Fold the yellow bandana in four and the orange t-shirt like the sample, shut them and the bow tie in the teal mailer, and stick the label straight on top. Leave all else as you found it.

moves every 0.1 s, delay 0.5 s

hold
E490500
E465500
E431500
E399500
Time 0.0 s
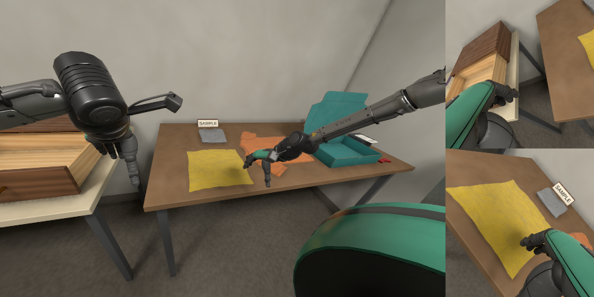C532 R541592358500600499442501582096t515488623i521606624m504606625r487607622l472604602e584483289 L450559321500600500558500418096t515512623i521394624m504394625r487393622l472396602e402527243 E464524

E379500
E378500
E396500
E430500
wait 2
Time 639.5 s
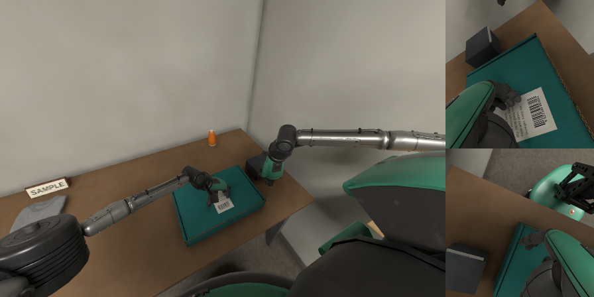C541 R544614353487567573513574434096t515488623i524606624m506606626r490540566l479539559e610536294 L495648336493599487419487442082t515502625i521405625m504404626r488403622l472403606e426570269 E474541

L504501492
L504501493
L503501493m501499500
L503501493m501499500
L503501493
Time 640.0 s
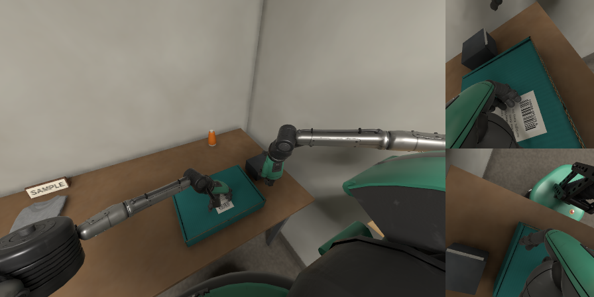C541 R544614353487567573513574434096t515488623i524606624m506606626r490540566l479539559e610536293 L497648332493599487419487442081t515502625i521405625m504405625r488403622l472403606e424570269 E474541

L503501493
L503501494m500499501
L503501494
L503501493
L503502494
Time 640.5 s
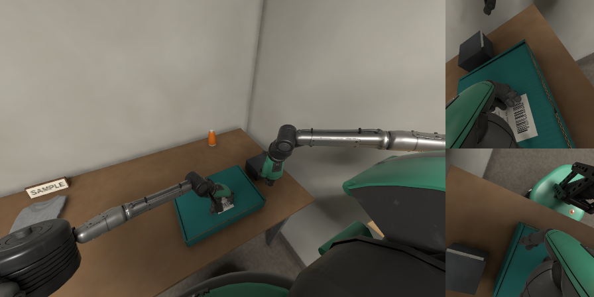C541 R544614353487567573513574434096t515488623i524606624m506606626r490540566l479539559e610536293 L499648328493599487419487442082t515502625i521405625m504404625r488403622l472403606e423571268 E474541

hold
Lm501500500
hold
L500501498
hold
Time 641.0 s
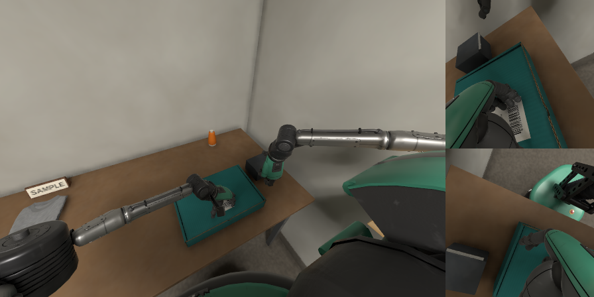C541 R544614353487567573513574434096t515488623i524606624m506606626r490540566l479539559e610536294 L500648325494599487419487442082t515502625i521405625m504404625r488403622l472403606e422571267 E474541

L500501499m501500501
hold
hold
Lm501500500
hold
hold
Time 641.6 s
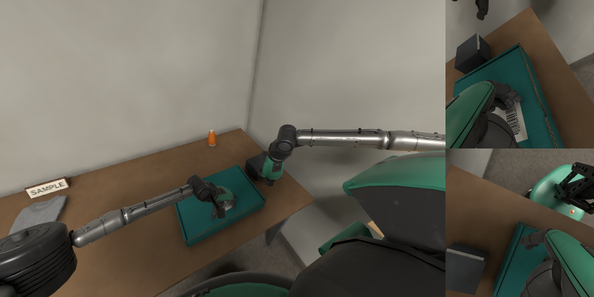C541 R544614353487567573513574434096t515488623i524606624m506606626r490540566l479539559e610536294 L500648325494599487419487442082t515502625i521405625m504404626r488403622l472403606e422571267 E474541

hold
Lm501501500
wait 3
L500500500500500500500
L500499500m500500501
L500498499
L500496499
L500495500m499500500
L500494501
L500494500
L500494500
L499495500
L500495500
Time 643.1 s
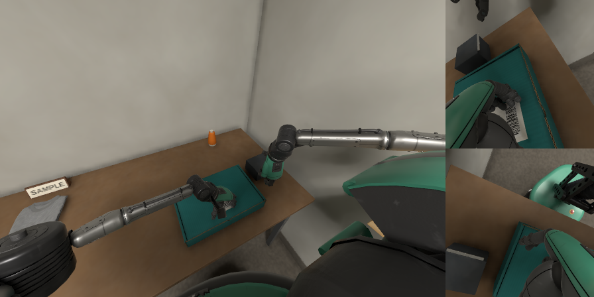C541 R544614353487567573513574434096t515488623i524606624m506606626r490540566l479539559e610536293 L500647324493599487419487442082t515502625i521405625m505404626r488403622l472403606e421571267 E474541

L500495500
L500496500
hold
hold
hold
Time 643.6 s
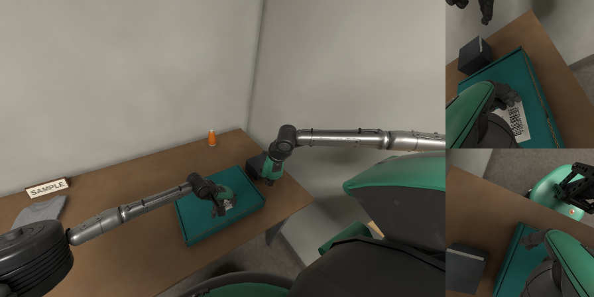C541 R544614353487567573513574434096t515488623i524606624m506606626r490540566l479539559e610536293 L500645324493599487419487442082t515502625i521405625m504404626r488403622l472403606e420570267 E474541

L497494498t500503500i500497500m500497500r500498500l500498499
L494488495501500500500t500509499i500491500m500492500r500492500l499494497
L490483493t500510498i500491499m500490500r500490500l499493496
L487481490502500499500i500493499r500493500
L485479489502499499500
L483480488502499499500
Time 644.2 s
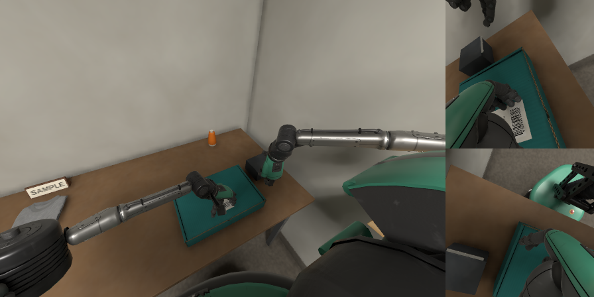C541 R544614353487567573513574434096t515488623i524606624m506606626r490540566l479539559e610536293 L500644324493599487419487442082t515502625i521404625m504404626r488403622l472403606e420570267 E474541

L481482487502499500500
L479484485502500500500e474489485
L477485483502499499500e473489483
L475487482
L473489481501499499500
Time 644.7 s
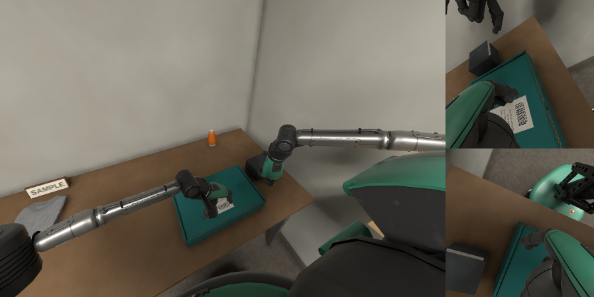C541 R544614353486567573513574434096t515488623i524606624m506606626r490540566l479539559e610536293 L494634320495599490420490441096t515512623i521394624m504394626r487393622l472398604e411567264 E474541

L472488481501499499500
L471488481501499499500
L471489480501499499500
L470491479501498499500
L470492479501498500500
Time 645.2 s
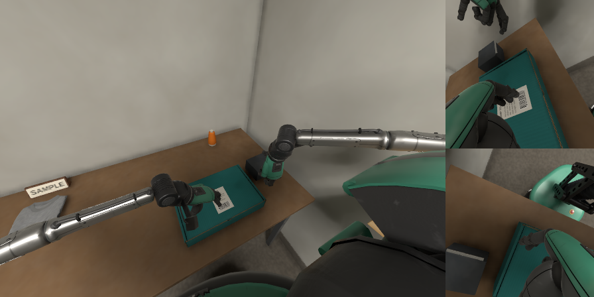C541 R544614353487567573513574434096t515488623i524606624m506606626r490540566l479539559e610536293 L483627312496600493420493440096t515512623i521394624m504394626r487393622l472398604e398562256 E474541

L470493479501499500500
L471494480501499499500
L472496480501499499500e486485466
L473497482
L474497483500499500500
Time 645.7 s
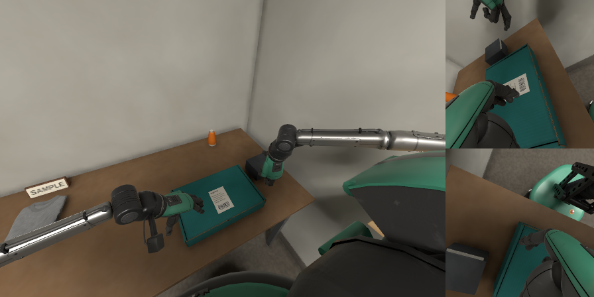C541 R544614353486567573513574434096t515488623i524606624m506606626r490540566l479539559e610536293 L468621303498600496422496437096t515512623i521394624m504394626r487393622l472398604e385557241 E474541

L477498484500499499500
L480499486501499499500
L484500489
L490500494
L496500498
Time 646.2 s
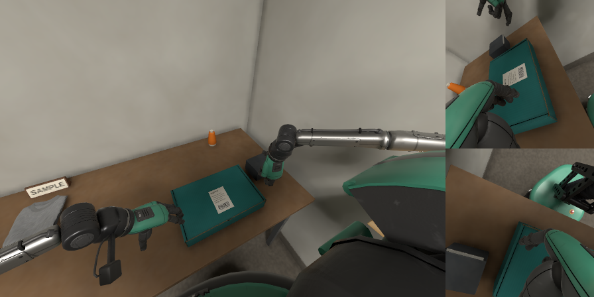C541 R544614353486567573513574434096t515488623i524606624m506606626r490540566l479539559e610536293 L453619293499600499423499436096t515512623i521394624m504394626r487393622l472398604e377551223 E474541

hold
hold
hold
hold
hold
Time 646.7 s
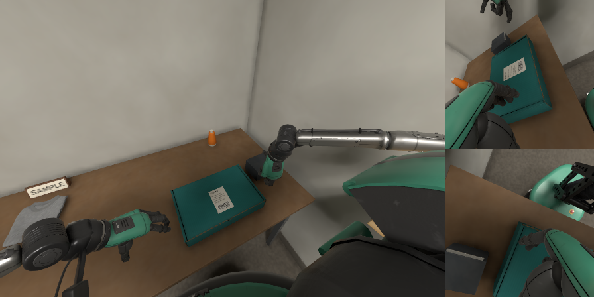C541 R544614354487567573513574434096t515488623i524606624m506606626r490540566l479539559e610536294 L446619288500600500424500435096t515512623i521394624m504394626r487393622l472398604e375547211 E474541

hold
hold
hold
hold
hold
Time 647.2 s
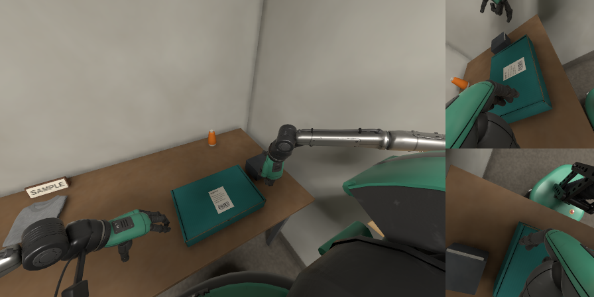C541 R544614353487567573513574434096t515488623i524606624m506606626r490540566l479539559e610536293 L445619288500600500424500435096t515512623i521394624m504394626r487393622l472398604e375547211 E474541

hold
hold
hold
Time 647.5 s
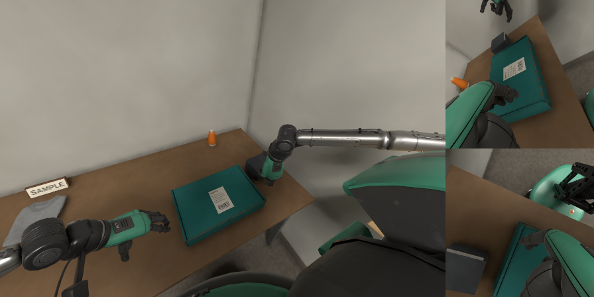C541 R544614353487567573513574434096t515488623i524606624m506606626r490540566l479539559e610536293 L445619288500600500424500435096t515512623i521394624m504394626r487393622l472398604e375547211 E474541

hold
hold
hold
hold
hold
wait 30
done
